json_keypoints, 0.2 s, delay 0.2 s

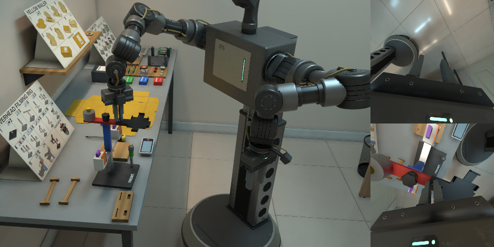R 614 -89 289, 0 -1 -100, -99 12 0, 7. L 420 460 258, 0 0 -100, 100 4 0, 42. Base. Camera 1160 1068 1002, -52 -69 -50, -81 58 4
{"right": {"points": [614.1, -88.5, 408.8, 627.6, -90.9, 288.8, 600.3, -87.7, 288.8]}, "left": {"points": [419.9, 460.5, 377.5, 450.6, 461.4, 257.5, 388.9, 458.9, 257.5]}, "base": [0.0, 0.0, 0.000]}

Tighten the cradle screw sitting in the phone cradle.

{"right": {"points": [614.2, -86.2, 409.6, 618.6, -95.8, 289.6, 609.7, -77.3, 289.6]}, "left": {"points": [419.7, 461.2, 377.0, 450.5, 462.1, 257.0, 388.7, 459.6, 257.0]}}
